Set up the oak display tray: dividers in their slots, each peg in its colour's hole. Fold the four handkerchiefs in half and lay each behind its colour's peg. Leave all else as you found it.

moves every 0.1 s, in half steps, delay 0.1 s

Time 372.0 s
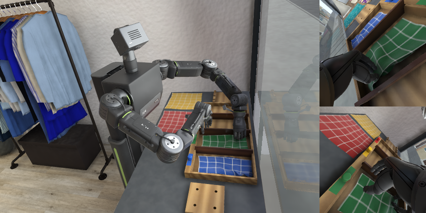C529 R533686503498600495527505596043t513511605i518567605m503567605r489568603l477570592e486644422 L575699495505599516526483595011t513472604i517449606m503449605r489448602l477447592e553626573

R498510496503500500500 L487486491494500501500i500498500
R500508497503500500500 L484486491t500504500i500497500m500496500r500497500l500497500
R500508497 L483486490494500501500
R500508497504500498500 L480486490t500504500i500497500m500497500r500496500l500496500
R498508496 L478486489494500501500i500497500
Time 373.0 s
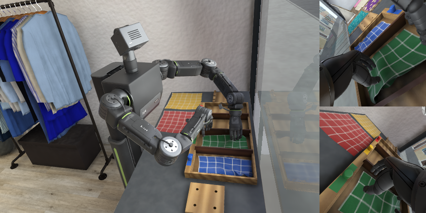C529 R533690502499600498527502596043t513511605i518567605m503567605r489568603l477570592e484646421 L569694491503599510527490596029t512482604i518440605m503440605r489439602l477438592e553626575

R500510497504500498500 L473494493494500501500i500497500
R500510497 L475496494494500501500t500504500i500496500m500497500r500496500l500496500
R500510497 L474498496494500501500
R500510497 L474498498494500501500t500504500i500497500m500497500r500497500l500497500
R498510499 L473500500494500501500
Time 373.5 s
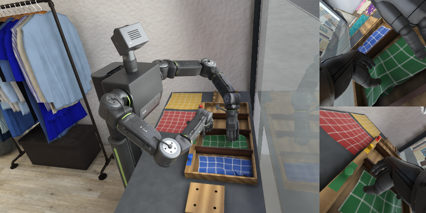C529 R534693501500600500527500596043t513511605i518567605m503567605r489568603l477570592e483648421 L564694490502600506527494596039t512486604i518435605m503435605r489435602l476433592e552626577

R500510500 L472502502494500501500t500503500i500497500m500497500r500497500l500497500
R500510500 L470504503496500502500
R501510498 L470504503496500502500t501503500i500497500m500497500r500497500l500497500
R500510497 L472506502496500502500
R500510497 L473506503496500502500t500503500i500497500m500497500r500497500l501497500
